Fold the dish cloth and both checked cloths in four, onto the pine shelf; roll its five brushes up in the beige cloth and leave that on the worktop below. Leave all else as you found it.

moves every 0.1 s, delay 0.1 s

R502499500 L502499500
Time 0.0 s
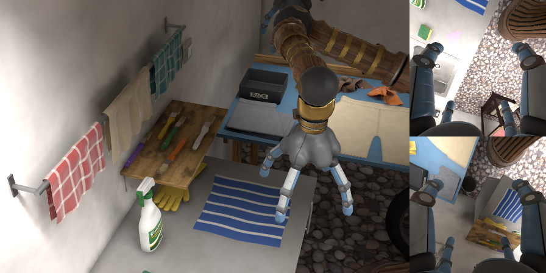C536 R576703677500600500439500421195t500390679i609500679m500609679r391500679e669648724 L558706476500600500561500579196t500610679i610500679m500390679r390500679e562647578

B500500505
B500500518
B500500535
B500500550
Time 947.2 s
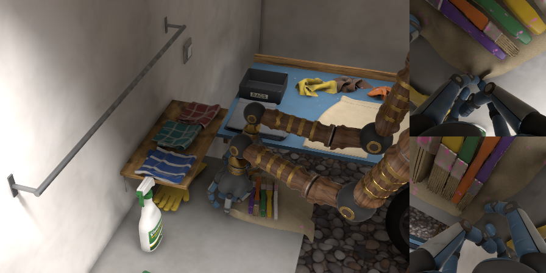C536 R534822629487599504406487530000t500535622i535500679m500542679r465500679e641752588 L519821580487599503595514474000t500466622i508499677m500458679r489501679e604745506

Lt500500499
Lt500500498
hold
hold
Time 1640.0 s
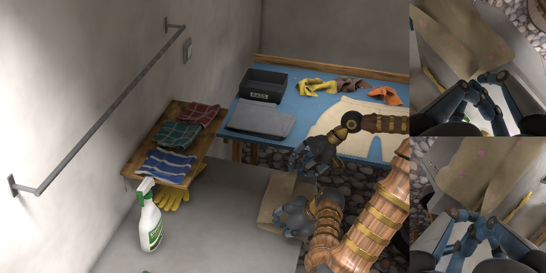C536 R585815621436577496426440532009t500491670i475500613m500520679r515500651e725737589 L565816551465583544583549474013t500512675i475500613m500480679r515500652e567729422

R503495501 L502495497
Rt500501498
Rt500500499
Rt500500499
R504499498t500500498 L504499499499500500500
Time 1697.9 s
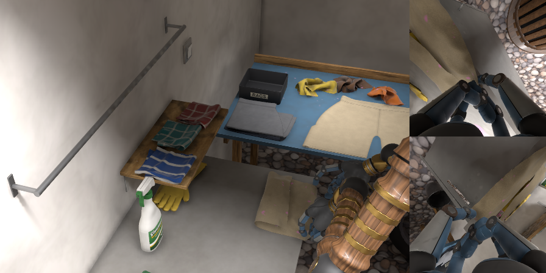C536 R610826605428568510437429531046t500482675i475500612m500548679r517500645e746721578 L585822548466591523592537490000t500508677i474500610m500489678r517500641e572738437

R498505499
R498506499500500501500
R498506499
R499506499500500501500
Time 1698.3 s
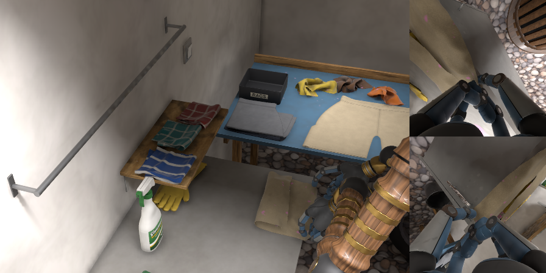C536 R609828605427568510438428531046t500482675i475500612m500548679r517500645e745722579 L585822548466591523592537490000t500508677i474500610m500489678r517500641e572738437

R500507499
R500506499501501501500
R500505499
R500504499500500501500
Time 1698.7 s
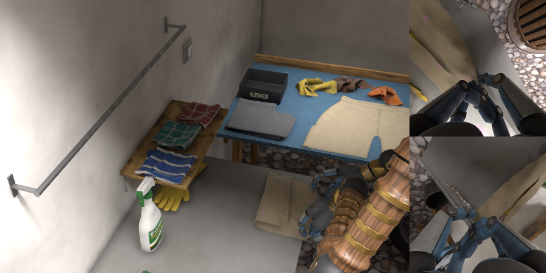C536 R608831605426566510439427531046t500482675i475500612m500548679r517500645e743723579 L585822548466591523592537490000t500508677i474500610m500489678r517500641e572738437

hold
hold
hold
R500501500
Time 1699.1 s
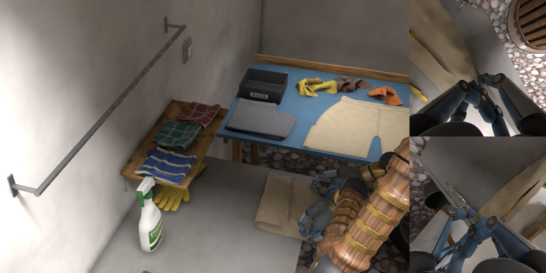C536 R608832604425565511440426531047t500482675i475500612m500549679r517500645e743724579 L585822548466591523592537490000t500508677i474500610m500489678r517500641e572738437

R498501500
R497500500
R496500501
R496500502
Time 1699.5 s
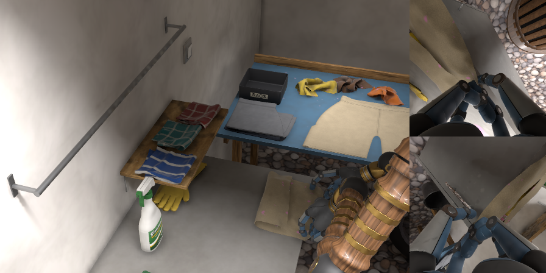C536 R608832605425565511440426531047t500482675i475500612m500549679r517500645e742724579 L585822548466591523592537490000t500508677i474500610m500489678r517500641e572738437

R496501502
R496501501
R496500501
R497500501
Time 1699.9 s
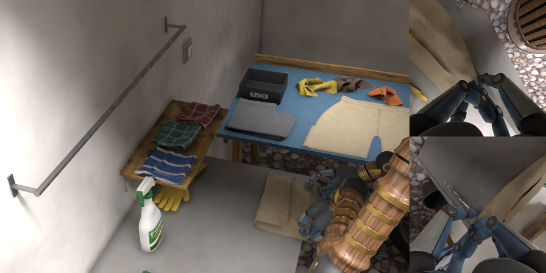C536 R606832605425565511440426531047t500482675i475500612m500549679r517500645e741725580 L585822548466591523592537490000t500508677i474500610m500489678r517500641e572738437

R497500500
hold
hold
hold
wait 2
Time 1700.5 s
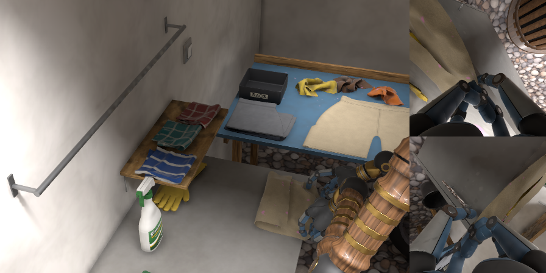C536 R604832606425565511440426531047t500482675i475500612m500549679r517500645e740726580 L585822548466591523592537490000t500508677i474500610m500489678r517500641e572738437

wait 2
R498501500
R497501501
R496500501
R496500501
R496500501
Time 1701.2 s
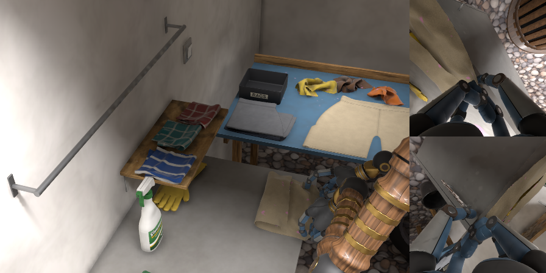C536 R603832606425565511440426531047t500482675i475500612m500549679r517500645e739727580 L585822548466591523592537490000t500508677i474500610m500489678r517500641e572738437

R497500501
hold
R499500500
hold
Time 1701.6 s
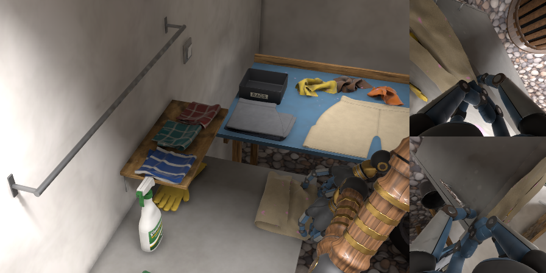C536 R602832607425565511440426531047t500482675i475500612m500549679r517500645e739728580 L585822548466591523592537490000t500508677i474500610m500489678r517500641e572738437

hold
R501498500
R501495500
R500493500
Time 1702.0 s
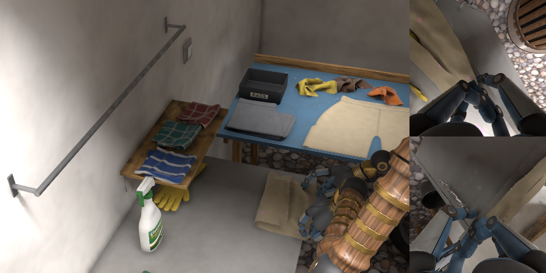C536 R601832607425565511440426531047t500482675i475500612m500549679r517500645e739728580 L585822548466591523592537490000t500508677i474500610m500489678r517500641e572738437

R500492500
R501492499
R501492499500499499500
R501491500500499498500
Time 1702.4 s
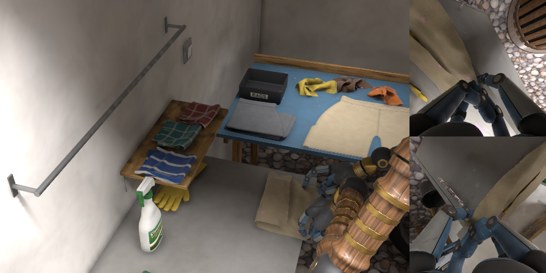C536 R601829607425566511440427531046t500482675i475500612m500548679r517500645e740727580 L585822548466591523592537490000t500508677i474500610m500489678r517500641e572738437

R501491500499499497500
R501491500499499497500
R501492500499498497500
R502493500499498496500
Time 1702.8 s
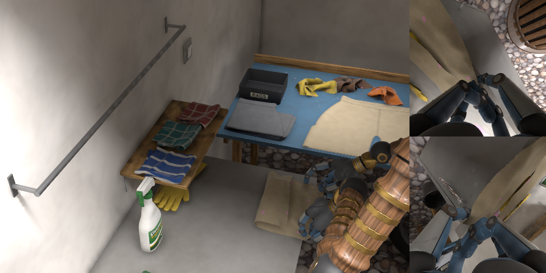C536 R602826607428568509437429531046t500482675i475500612m500548679r517500645e741725580 L585822548466591523592537490000t500508677i474500610m500489678r517500641e572738437

R502494499498499496500
R502495499498499497500
R502496499498498497500
R502496500498499497500
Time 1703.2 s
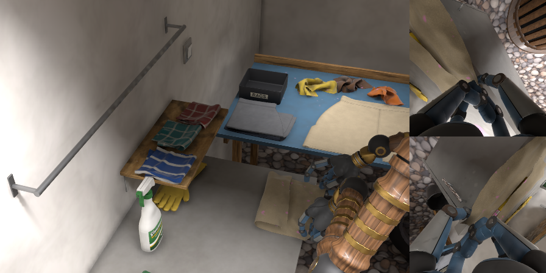C536 R603823607431573506432434532046t500482675i475500612m500548679r517500645e742725583 L585822548466591523592537490000t500508677i474500610m500489678r517500641e572738437

R501496500498499497500
R502497499499499497500
R502498499499499498500
R502498500498499498500
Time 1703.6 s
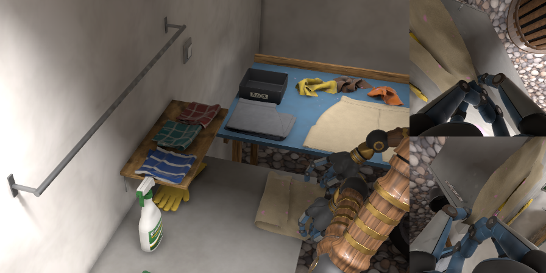C536 R603821607435576502428438532046t500482675i475500612m500548679r517500645e742725586 L585822548466591523592537490000t500508677i474500610m500489678r517500641e572738437

R502498500498499498500
R501499499499499498500
hold
hold
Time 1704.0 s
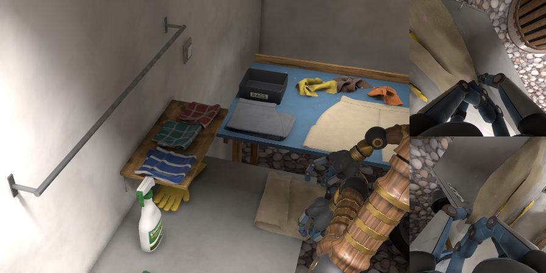C536 R604821607438578499426441532046t500482675i475500612m500548679r517500645e741724588 L585822548466591523592537490000t500508677i474500610m500489678r517500641e572738437

R501499500
hold
hold
R503499499
R505499498
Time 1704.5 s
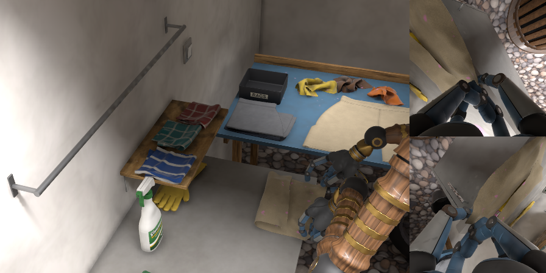C536 R604821607438578499426441532046t500482675i475500612m500548679r517500645e741724589 L585822548466591523592537490000t500508677i474500610m500489678r517500641e572738437

R505499498
R504499498
R503499499
hold
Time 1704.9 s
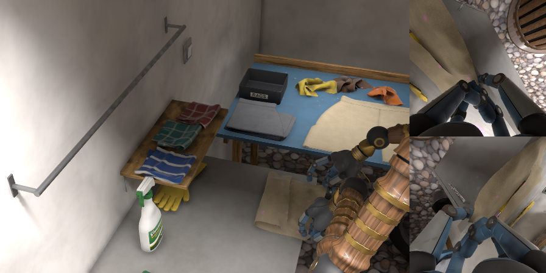C536 R606821606438578499426441532046t500482675i475500612m500548679r517500645e743723588 L585822548466591523592537490000t500508677i474500610m500489678r517500641e572738437

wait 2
Rt500508501m500494502
hold
Rt500508500
Rm500494501
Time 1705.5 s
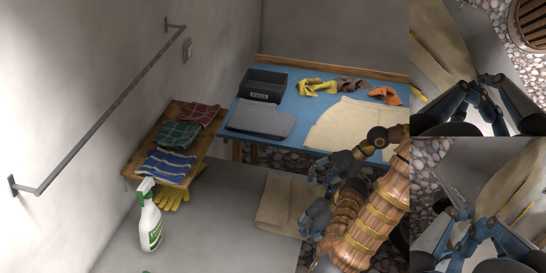C536 R606821607438578499426441532037t500488676i475500612m500544681r517500645e743723588 L585822548466591523592537490000t500508677i474500610m500489678r517500641e572738437

Rm500494501
Rm500494501
Rm500494501
Rt500501500m500493500
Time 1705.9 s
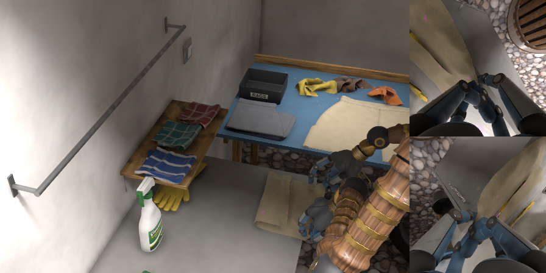C536 R606821607438578499426441532027t500491676i475500612m500538682r517500645e743723588 L585822548466591523592537490000t500508677i474500610m500489678r517500641e572738437

Rm500492499
Rm500490498
Rm500490498
Rm500490497
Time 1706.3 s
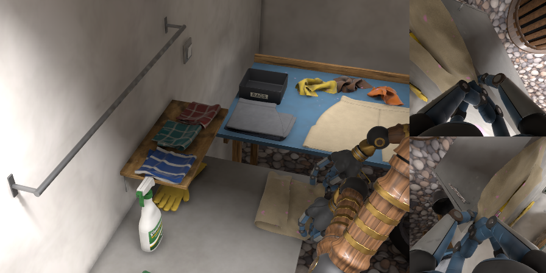C536 R606821607438578499426441532018t500492676i475500612m500530682r517500645e743723588 L585822548466591523592537490000t500508677i474500610m500489678r517500641e572738437

Rt500504498m500494499
Rm500494499
Rm500494500
Rm500493499
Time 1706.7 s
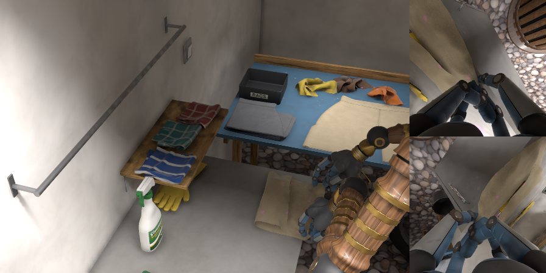C536 R606821607438578499426441532006t500495674i475500612m500521680r517500645e743723588 L585822548466591523592537490000t500508677i474500610m500489678r517500641e572738437

Rm500492498
Rm500490496
Rm500490496
Rm500489495
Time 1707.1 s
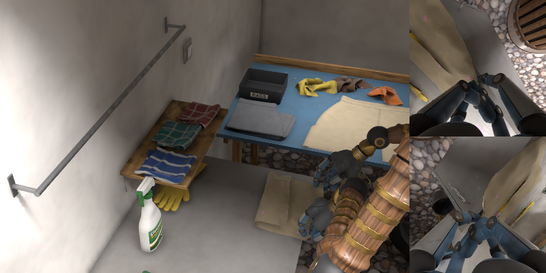C536 R606821607438578499426441532000t500495674i475500612m500514679r517500645e743723588 L585822548466591523592537490000t500508677i474500610m500489678r517500641e572738437

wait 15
Lt500494496m500510494
hold
hold
hold
hold
hold
Lt500494497
hold
hold
R500497499500500499500 L500498500
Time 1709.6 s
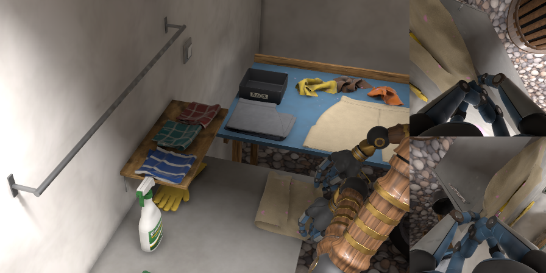C536 R606821607438578499426441532000t500494675i475500612m500512679r517500645e743723588 L585822548466591523592537490000t500508677i474500610m500489678r517500641e572738437

R499495500499500498500 L499496500501501499500
R499494501499500497500 L498494500501502498500
R499494501500499497500 L497493499500502499500
R498493500500499497500 L498493500500502499500
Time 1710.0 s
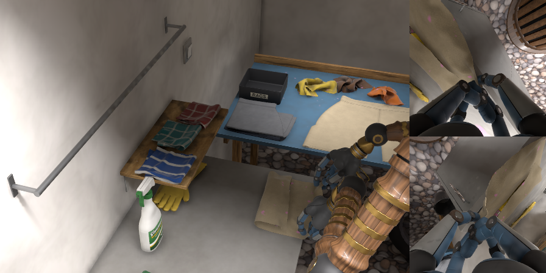C536 R606819607440580498424444533000t500494675i475500612m500512679r517500645e742724589 L584820548467591524593536489000t500507677i474500610m500489678r517500641e571737436

R498493500499499497500 L498493501500503498500
R497492501499499496500 L496492500500503498500
R497491502500499496500 L496492500500503498500
R496491502500499496500 L496491501500503498500
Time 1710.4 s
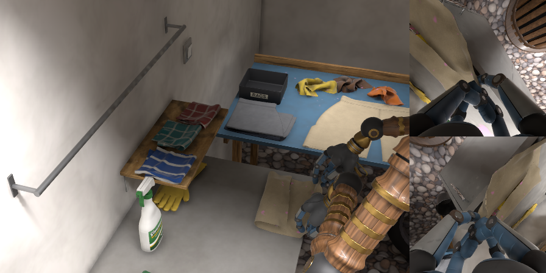C536 R604816608445583496420449532000t500494675i475500612m500512679r517500645e741725590 L582817549471592525593534484000t500507677i474500610m500489678r517500641e568735435

R495490501499499496500 L495490501500503498500
R494489501499499495500 L494490501500503497500
R494489502499499495500 L494490501500503497500e489491498
R493488502499499495500 L493490501500503497500
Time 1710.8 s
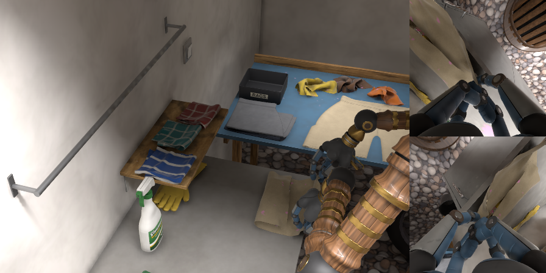C536 R602812608450586495417454531000t500494675i475500612m500512679r517500645e737728593 L580813549475593526593530480000t500507677i474500610m499489678r517500641e565732434

R492489502499499495500 L493490501500503497500
R492490502499499495500 L492491501500503497500
R492490503499499495500 L493492501500504497500
R492491503499499494500 L492492501500504497500
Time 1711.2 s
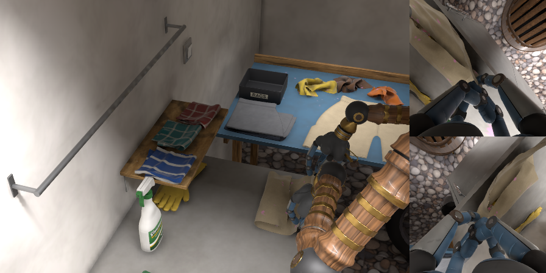C536 R599807610457590492413462531000t500494675i475500612m500512679r517500645e731732595 L577809550482594527593525475000t500507677i474500610m499489678r517500641e560729433

R491492503499499494500 L492493502501503497500
R490493503499499495500 L492494502501503497500
R491494502499499495500e479512507 L492494501500503497500
R492494502499499495500e478511507 L491494502500503497500
